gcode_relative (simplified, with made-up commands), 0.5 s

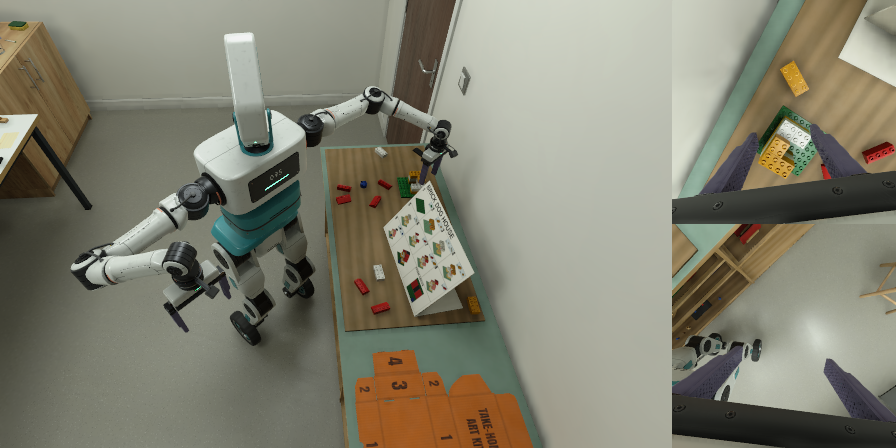R 303 -402 333, 0 0 -100, 0 -100 0, 128. L 336 685 117, -1 -1 -100, -3 -100 1, 81. Base. Camera 876 -525 1336, -41 47 -78, 72 69 3

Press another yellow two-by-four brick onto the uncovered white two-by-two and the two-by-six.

T2 G91 G1 X34.1 Y-15.9 Z-15.3 A-0.1 B0.3 C43.4 S81.4
